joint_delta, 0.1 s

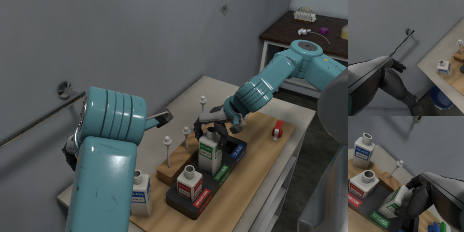R joints 108 29 -86 122 61 -91 89, 486 -56 165, 0 1 -100, 100 7 0, 52, tips 15 12 124, 21 78 126, 3 78 125. L joints 127 65 -70 110 88 -101 44, 476 317 357, 0 0 -100, -100 0 0, 96, tips 15 12 123, 21 -106 124, 4 -106 125. Torso joints 213. Base. Camera 136 484 764, 53 -58 -62, -76 -65 -4

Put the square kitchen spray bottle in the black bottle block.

R499500495502499503502502t500499500i500502500m500502500 L501499501500501499500500 B500500500
